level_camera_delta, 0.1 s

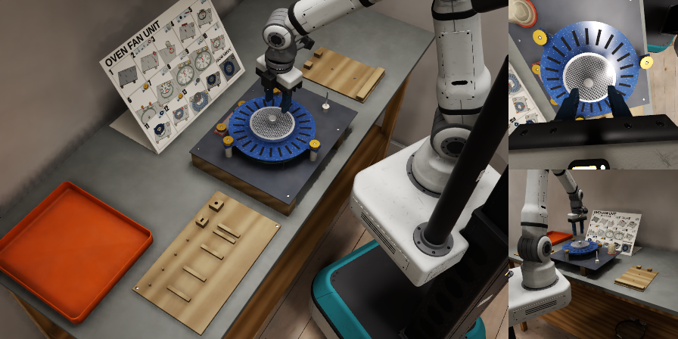R 59 962 965, -1 100 0, 70 1 -71, 45. Base. Camera 1170, 0 79 61, 100 0 0

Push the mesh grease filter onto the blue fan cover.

R527457491500500499540 B500500500
